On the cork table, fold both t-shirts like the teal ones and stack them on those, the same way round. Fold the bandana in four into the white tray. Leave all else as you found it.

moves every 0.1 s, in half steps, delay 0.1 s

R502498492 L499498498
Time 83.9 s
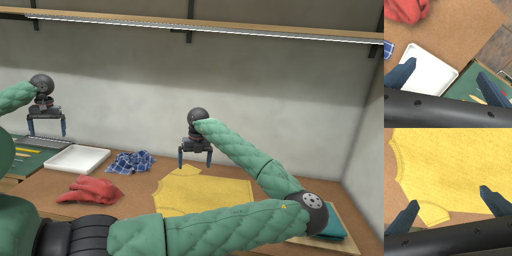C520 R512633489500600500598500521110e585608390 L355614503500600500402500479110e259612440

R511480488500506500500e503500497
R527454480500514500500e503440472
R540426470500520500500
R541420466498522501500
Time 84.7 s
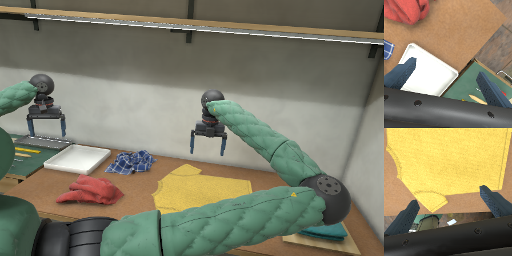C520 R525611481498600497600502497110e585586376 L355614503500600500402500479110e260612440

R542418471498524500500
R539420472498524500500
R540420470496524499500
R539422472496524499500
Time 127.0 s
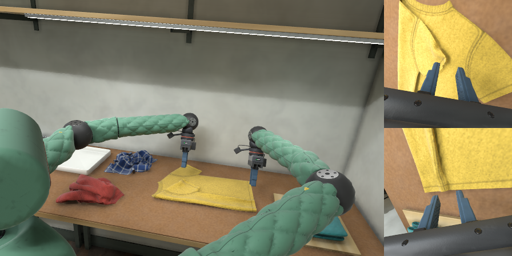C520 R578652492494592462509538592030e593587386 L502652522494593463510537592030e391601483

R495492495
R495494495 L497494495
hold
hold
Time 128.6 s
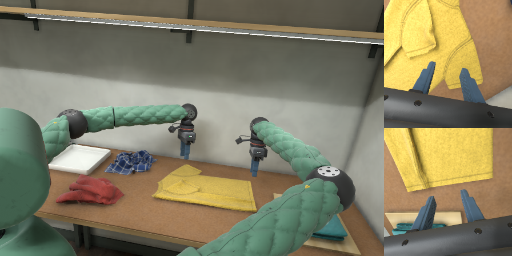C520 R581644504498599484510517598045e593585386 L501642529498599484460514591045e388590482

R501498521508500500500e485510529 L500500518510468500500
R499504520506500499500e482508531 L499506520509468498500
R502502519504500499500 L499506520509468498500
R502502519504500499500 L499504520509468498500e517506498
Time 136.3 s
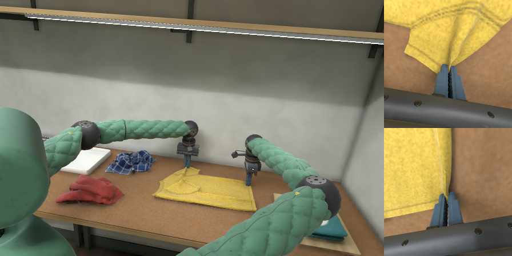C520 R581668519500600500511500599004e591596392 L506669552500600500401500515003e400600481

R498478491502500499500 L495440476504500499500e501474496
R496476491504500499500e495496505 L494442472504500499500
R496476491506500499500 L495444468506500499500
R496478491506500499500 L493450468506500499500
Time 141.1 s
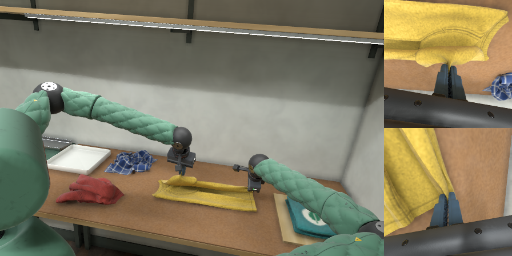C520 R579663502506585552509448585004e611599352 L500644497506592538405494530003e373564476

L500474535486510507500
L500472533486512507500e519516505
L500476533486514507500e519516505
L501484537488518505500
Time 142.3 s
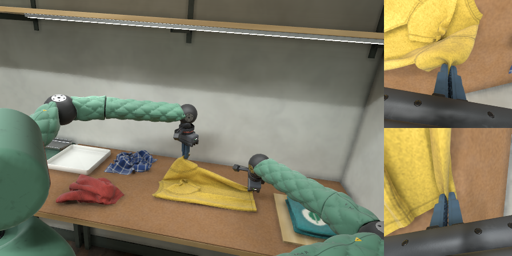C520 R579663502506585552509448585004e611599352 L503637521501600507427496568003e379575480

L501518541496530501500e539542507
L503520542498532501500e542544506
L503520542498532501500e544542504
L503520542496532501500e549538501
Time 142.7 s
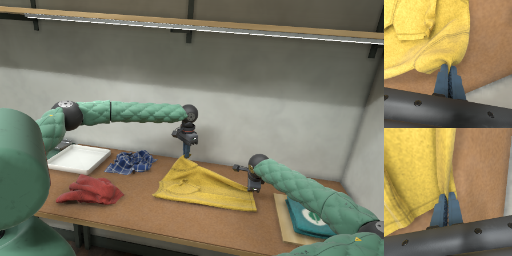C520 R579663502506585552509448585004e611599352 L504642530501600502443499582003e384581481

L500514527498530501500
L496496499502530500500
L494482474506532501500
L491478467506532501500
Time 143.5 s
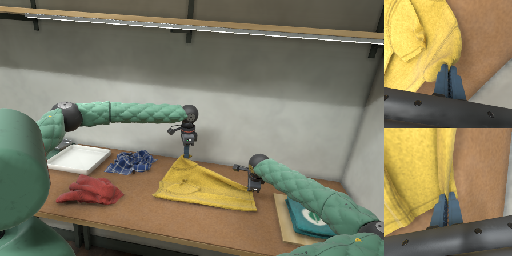C520 R579663502505585552509448585004e611599352 L504640527501600505486495599003e383582481

L493498461515518499500
L491500459515516499500
L493500459514516501500
L493502459514516501500
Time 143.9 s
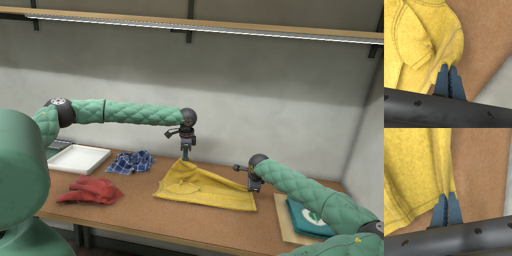C520 R579663502505585552509447585004e611599352 L503640519502599515499485599003e378579481

L496502466510514500500e500498500
L496498483e506500499
L497496495502502500500
hold
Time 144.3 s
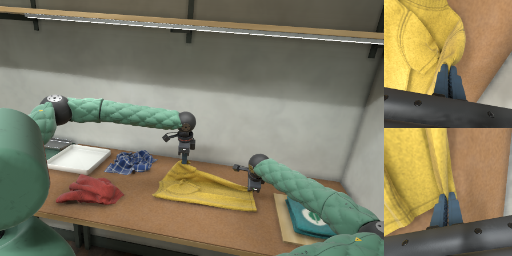C520 R579663502506585552509448585004e611599352 L502641514503598521506479598003e375576480

L499496498
hold
hold
L497494497
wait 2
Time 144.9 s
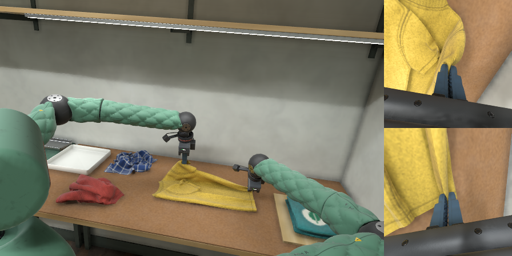C520 R579663502506585552509448585004e611599352 L502641514503598521506479598003e375576480

hold
hold
hold
hold
L498506491504502499500
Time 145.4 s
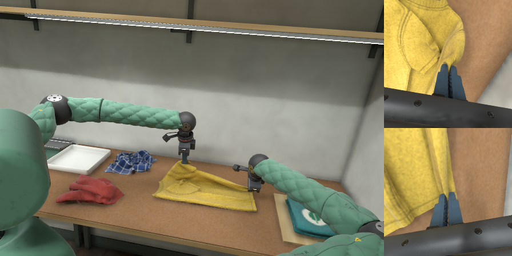C520 R579663502506585552509448585004e611599352 L502641514503598521506479598003e375576480

L497514485508504500500
L496518483510504500500
L495518485508504500500
L495520485508506500500
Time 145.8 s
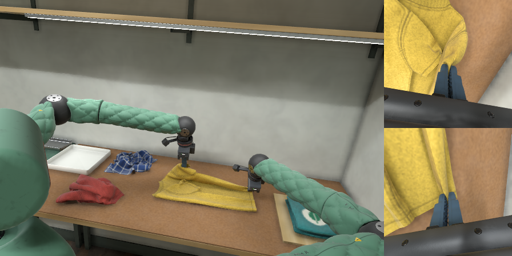C520 R579663502506585552509448585004e611599352 L502644511504596526508474596003e375576480

L496520483510506500500
L496518481511502498500
L494514480511500498500
L494514480511500498500
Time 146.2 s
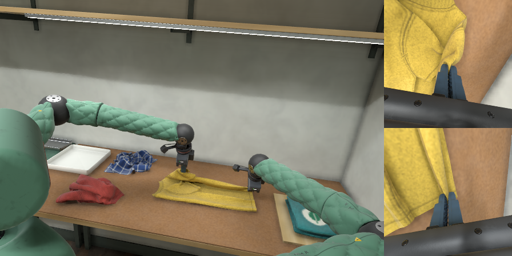C520 R579663502506585552509448585004e611599352 L502649507505594533511467594003e374576480

L497516479511500498500e512504501
L497516479511500498500e515500499
L497516479513500499500
L496518474513500499500
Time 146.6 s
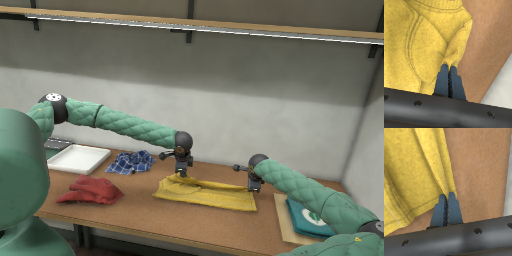C520 R579663502506585552509448585004e611599352 L501653503506591540510459591003e374575480

L497520470511500498500
R498496500 L495520470511502498500
L495520470511502498500
L496510481
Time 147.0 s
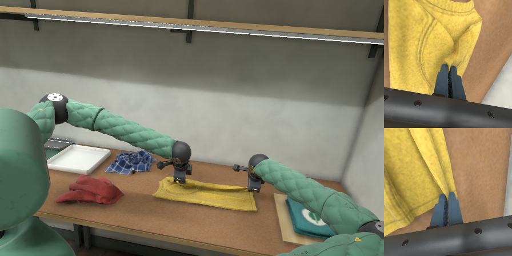C520 R579663502506585552509448585004e611599352 L501658498507588548510452587003e375575480

hold
hold
hold
L498496500502500499500
hold
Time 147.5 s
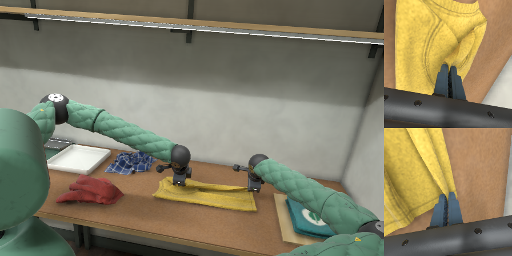C520 R579663502506585552509448585004e611599352 L501659496508587549510451586003e375575480

hold
R499494496501500496526 L497496495500500500527
R499492496501502494500
L497496495
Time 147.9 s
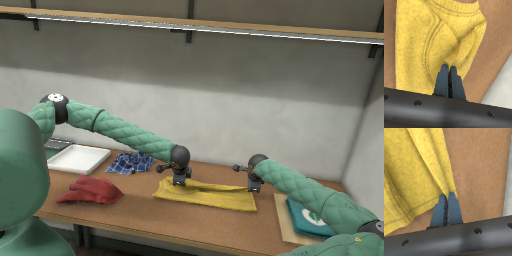C520 R579663501507585552508447584004e611599352 L501659496508587549510450586003e375575480

R497494495 L497496495
R496490483 L495492485
R495484470498500500500e503496488 L495488470
R493474459492500500500e503490486 L491480459496500501500
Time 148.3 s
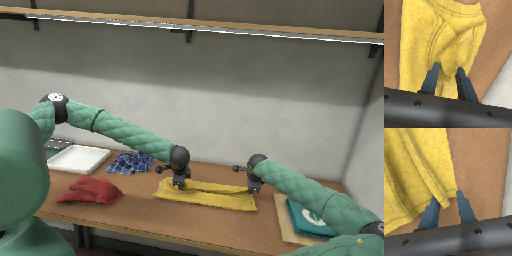C520 R579662499508585552508447584030e611598350 L500658494508587549510450586030e375575480

R490464455485500503500e499484494 L490472455491498502500
R489456452478500505500 L490456456483498502500
R490450455474500504500 L491450461477500503500e495492497
R495462470 L491462475483500502500e499494498
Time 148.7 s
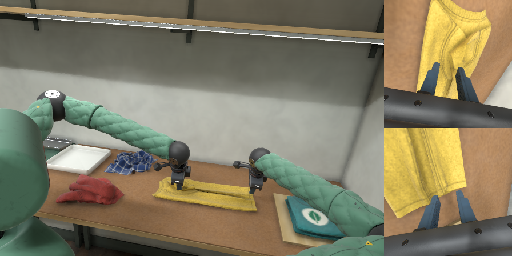C520 R578655490506590542510457590030e612595346 L499651485507591542510458590030e374572479

R496482489492500500500 L496484489
L499496498
hold
hold
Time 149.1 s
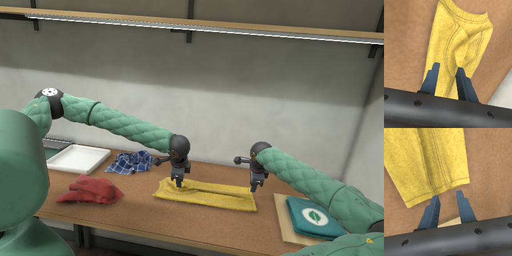C520 R577652487506593537510463592030e611593346 L499648482506593537510462592030e373570478

hold
R497494497 L496496499
L496498501
hold
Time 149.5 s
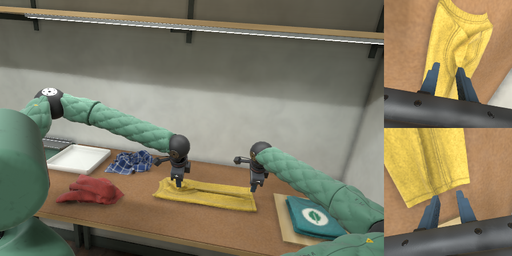C520 R577652487506593537510463592030e611593346 L498648482506593537510462592030e372570478

L498498500
hold
hold
R478482487499514504515 L492488506495512505515
R461468474496528509500 L486478515488524507500
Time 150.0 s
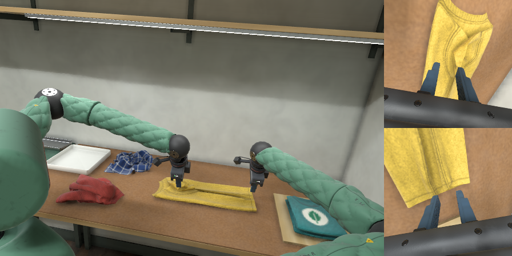C520 R577651487506593536511463592030e611593346 L498648483506593537512463592030e372570478

R454460471493532511500 L483474521486530509500
R452462470491534512500 L483474521486530509500
R454464471491534512500e492480517 L485474521486530509500
R454466471491534512500e492478517 L485474519486530509500
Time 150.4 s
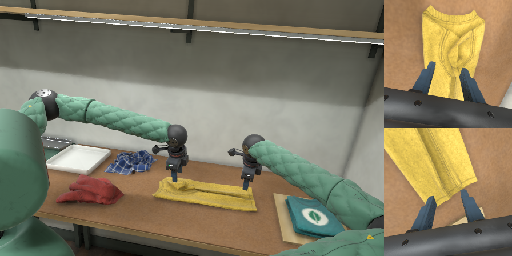C520 R567644481506595530536470588045e611590346 L495643487506596526533474591045e367571479

R454462469491534510500e492480517 L483472519486530509500
R452464468493534511500e492484517 L483474519486528509500
R452464470493534513500e492484515 L483474519486528509500
R451468474493534513500 L483474521486530509500
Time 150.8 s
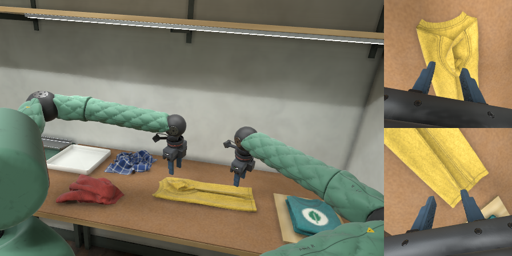C520 R558637475505597524559478577045e610585347 L492639492504599514554486583045e364573480

R436482485494532509500 L483486521488532505500
R425496497496528507500 L485500521493530503500e496526507
R446502504499518504500 L489504514498520500500e503516505
R479500501
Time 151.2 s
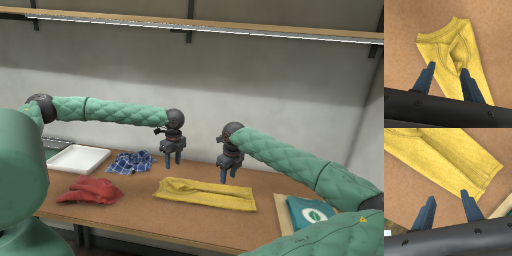C520 R545635473503598520576485563045e607581352 L489637497502600506571494570045e362576481

L499496496500500500500
R499496496
R492496498 L498498501500502500500
R460502503500512502500 L491500510498514500500
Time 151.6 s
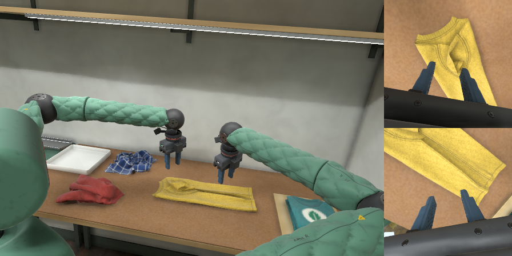C520 R544635472503598520577485562045e607581353 L489637496502600506572494569045e362576481

R426506507501524504500e477486554 L485504519494526501500
R408508507501530506500e471482563 L482506525492534500500
R408508505499530506500e471484563 L482506523492534498500
R411508504499532506500e470488565 L485506521494534499500
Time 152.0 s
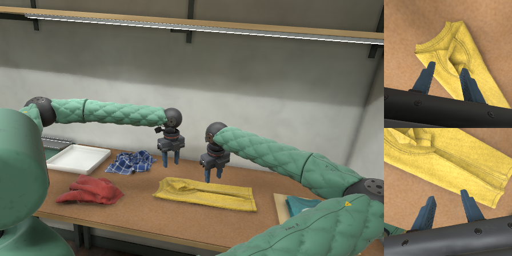C520 R529637474503598519587487548045e603578360 L487638501503600501584497554045e360580482

R410508506501532506500e466488568 L486506523494534501500
R408508505501530506500e463488569 L486506523494536501500
R410508506501530506500e461490569 L485506521494534501500
R410508506501530506500e457490570 L482504523494534501500
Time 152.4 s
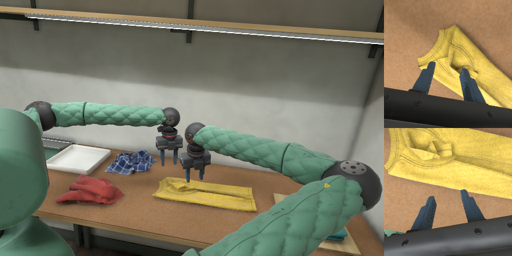C520 R511640476504598518596491527045e597574373 L484640506502600495595499531045e359584483

R408510505501530506500e455492570 L482506523494534501500
R408508507501530506500e452494571 L482506523494534499500
R408508507500530508500e449494570 L484506523494534499500
R412508506500530508500e448494566 L482506523494534501500
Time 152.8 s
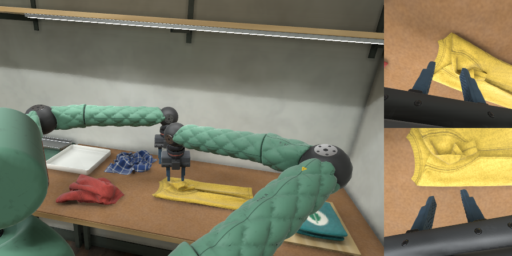C520 R492642477503598518600496505045e587570386 L481642511501600490600500507045e358588483

R417508503499528506500 L485504521494532501500
R446504502499518504500 L489502512496520499500
R480500499 L495500503
hold
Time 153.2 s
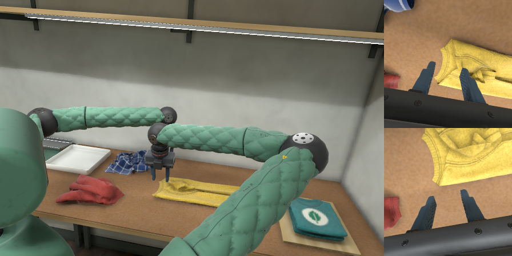C520 R478644479503599517599499488045e578568397 L478644515498599486599500488045e359591484

hold
hold
R498498500
R498500500
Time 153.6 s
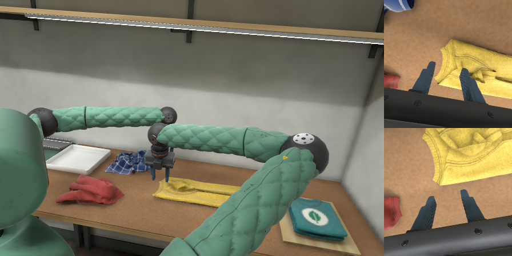C520 R478644478502599517599500488045e578568397 L479644515498599487599500488045e358591484

R500500500 L500498500
hold
hold
hold
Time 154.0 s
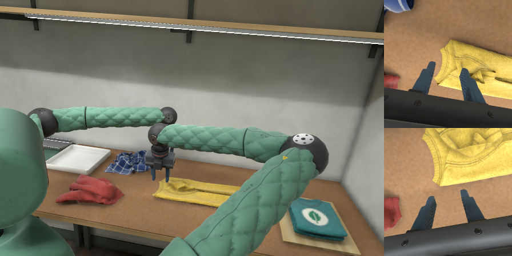C520 R479644479502599517599500488045e578568397 L479644515498599487599500488045e359591484

R496498499 L497496497
R489498502 L490496500 B500499498
R481496504500498500500 L479498503500498500500 B501498495
R470496505500496500500 L466498506500496500500 B501496492
R459498507500496500500 L453498507500496500500e469506499 B502493489
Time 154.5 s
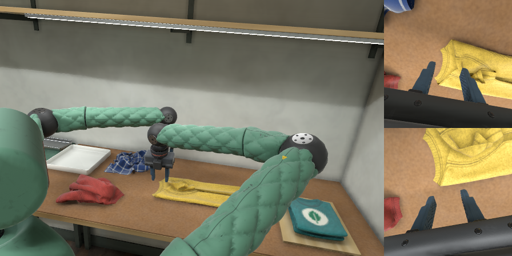C520 R478644479502599517599500488045e578568398 L478644515498599487599500488045e358591484

R449498508502494500500 L440496509500494500500e458502496 B502491486
R441496513502492500500e456500547 L432496511500492500500e450506494 B502490484
R433496513500492500500e449500552 L423496513500492502500e444512495 B503489481
R425496515500492500500e446502555 L414496515500492500500e438512494 B503488479
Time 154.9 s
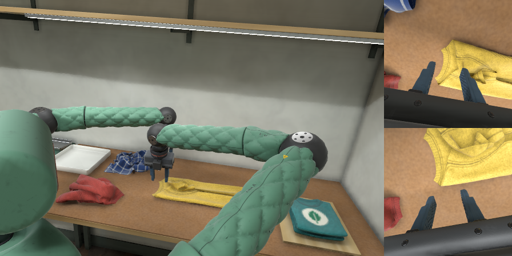C520 R477644479502598517599500489045e578567398 L478644515498599486599500489045e357591485

R425500515500492500500e445508557 L412498516500492500500e432514492 B503487479
R421496514500492500500e444508557 L408496515500490500500e430512492 B503486478
R421496514500490500500e442508556 L408496515500490500500e430512490 B504486477
R420498516502490500500e442510556 L408498513500492502500e431512486 B504487476
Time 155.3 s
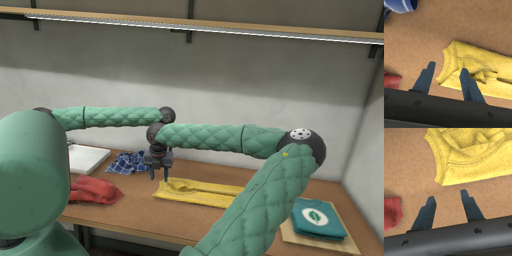C520 R477644479503599517599499488045e577565399 L477644515499599486599500489045e356592487

R425498515502490500500e444510553 L414496515500492502500e435512487 B503487478
R427498514500492500500e447512549 L419496514500492500500e439512488 B503488480
R434496511500492500500e453512544 L423496513500492500500e444512487 B503488481
R440496511500494500500e458512539 L432496511500492500500 B502490482
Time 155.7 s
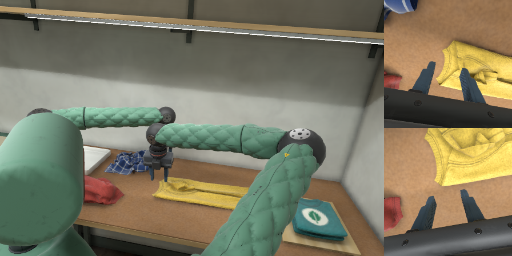C520 R477644479503599517599499489045e577565398 L477644515499599486599500489045e356593488

R455496510501494502500e466512533 L447496508500494502500 B502492485
R459496507 L454496505500496500500 B502493488
R470496503502496500500 L468498505500498500500 B501494492
R481498502 L479498501500498500500 B501496495
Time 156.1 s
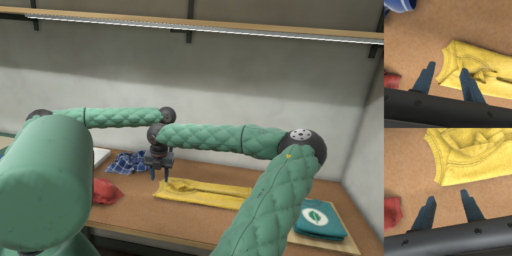C520 R477644479502599517599500488045e577565397 L477644515499599486599500489045e357594488

L492496498
hold
hold
hold
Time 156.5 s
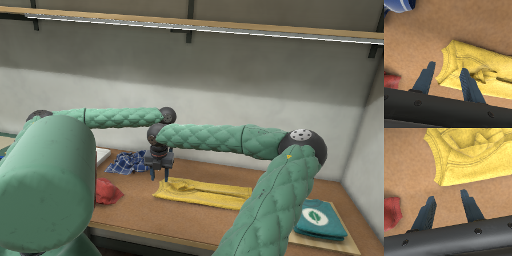C520 R478644479503598517599499489045e577565397 L478644515498599486599500488045e357594487

hold
R500516502496500499505 L506516501502500499505
R496536509493500496500 L509536504503500497500
R493546513493500496500 L511548507503500495500
R493542513493500496500 L513544507505500495500
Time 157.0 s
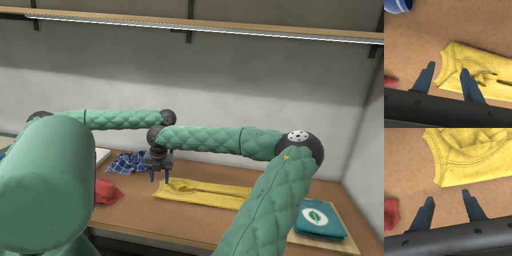C520 R477648480504599515599498489050e575568399 L479648516499599487599499489050e357596488

R496542509493502496500e474530531 L513544505505500495500e511522505
R494540507492502498500 L512538503505500495500
R497534505494500499500 L508534502
R500530500 L504530499
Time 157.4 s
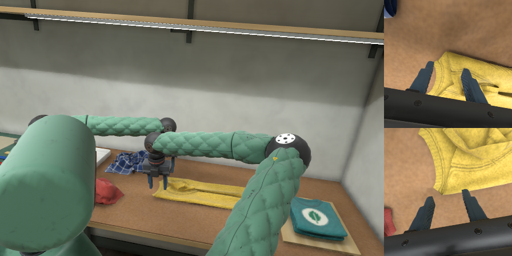C520 R476658483506599509599495488050e571572404 L481658517503599490599496488050e358600488

R500526498 L501526496
R500524498 L501522496
R500514498 L500512498
L500502498
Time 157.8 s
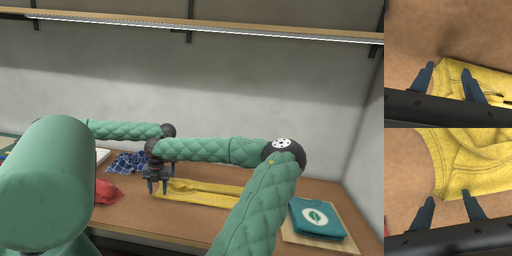C520 R475664483506600508599494489050e570576406 L481664518503600491599495488050e358603489

hold
hold
hold
hold
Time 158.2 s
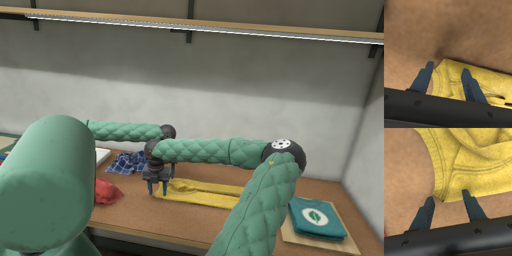C520 R476665483506600508599494489050e570577406 L481665518504600491599495488050e358604489

R501496496
R503496495 L503496497
hold
R503496497 L503496497
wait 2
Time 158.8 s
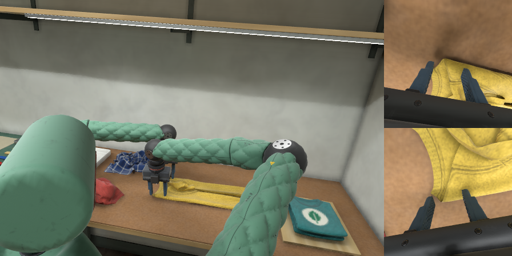C520 R476665483506600508599495489050e571577406 L482665517504600491599495488050e358604489

R499500498 L500500498
R500504498 L500504498
R500508498 L501508496
R500508498 L501508496
R500506498 L500508498
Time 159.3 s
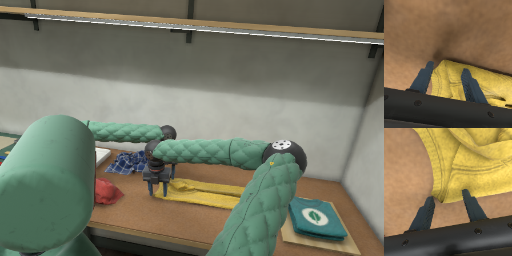C520 R476666483506600508599494489050e571577406 L482666517504600491599495488050e358604489

R501504496e494508507 L500506498
R501502496
hold
hold
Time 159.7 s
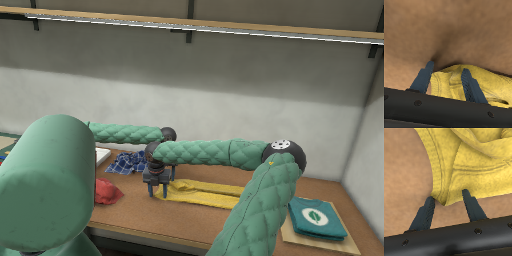C520 R476668483506599508599494489050e571577407 L482668517504600491599495488050e358605489

hold
R500498498 L500500498
R500500498 L500502498
hold
hold
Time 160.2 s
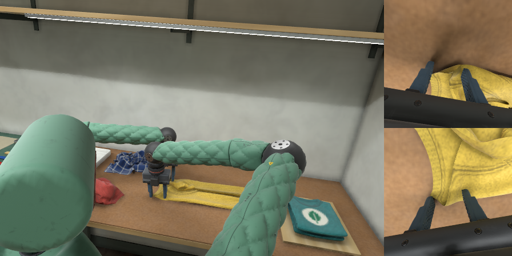C520 R476668483507599508599494489050e570577407 L482668517504599491599495488050e358605489

hold
R507498497502500500490 L507500496500500500483
R513498497502500500490 L512500495e519498505
R511498496500500500490 L511500496e519498505
R505498495500500500490 L505500497500500502497e516504504
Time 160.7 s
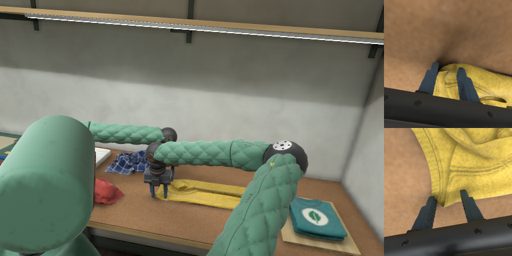C520 R478668483507599508599494488040e572578406 L483668517504599491599495488033e359605489

R499498498 L500502498500500502490e513512505
R499498498500500500497 Le513512505
L499502498500500500509
hold
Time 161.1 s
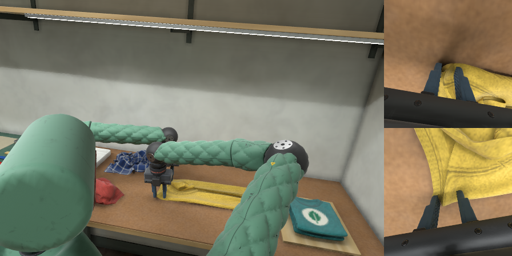C520 R478668483507599508599494488031e572577406 L484668517504599490599495488024e360604489

hold
hold
hold
R507498497500500502490 L509500496501500502490
R511498496500500502490 L514500495501500502490
